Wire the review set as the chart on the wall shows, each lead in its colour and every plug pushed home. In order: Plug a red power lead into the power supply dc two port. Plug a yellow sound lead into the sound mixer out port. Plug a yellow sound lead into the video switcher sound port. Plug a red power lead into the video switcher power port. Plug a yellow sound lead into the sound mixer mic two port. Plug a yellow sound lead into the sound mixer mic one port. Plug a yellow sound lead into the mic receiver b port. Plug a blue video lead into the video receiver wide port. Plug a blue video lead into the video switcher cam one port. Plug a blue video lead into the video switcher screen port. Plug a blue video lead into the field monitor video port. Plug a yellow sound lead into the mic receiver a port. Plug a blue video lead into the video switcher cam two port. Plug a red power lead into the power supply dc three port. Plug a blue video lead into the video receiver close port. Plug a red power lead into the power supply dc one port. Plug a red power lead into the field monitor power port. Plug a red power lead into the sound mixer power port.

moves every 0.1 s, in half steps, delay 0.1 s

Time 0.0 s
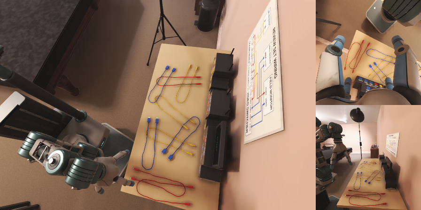C567 R439683249500600500552500585161t500407658i593500658m500593658r407500658e375644271

hold
R500494500
R500480500e500482500
R500464500e500464500
R500452500e500454500
R500450500e502456499
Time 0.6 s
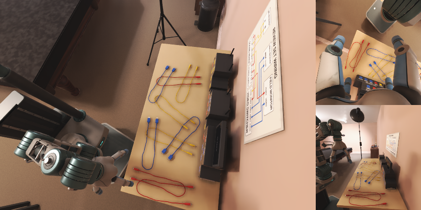C567 R439676249500600500552500585161t500407658i593500658m500593658r407500658e376638271

R500456500e500458500
R500470500e496460501
Re496476501
hold
hold
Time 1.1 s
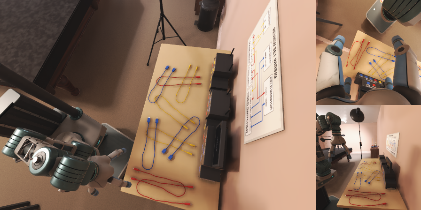C567 R439670249500600500552500585161t500407658i593500658m500593658r407500658e375630271

hold
R498498499
hold
B500500504
B500500511
B500500519
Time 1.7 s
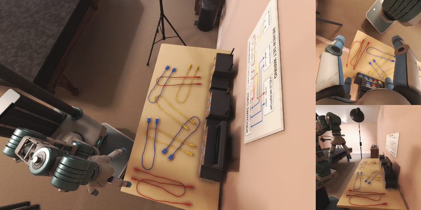C567 R439669250500600500551500586161t500407658i593500658m500593658r407500658e375631271

B500500526
B500500532
B500500539
R501500502 B500500545
B500500551
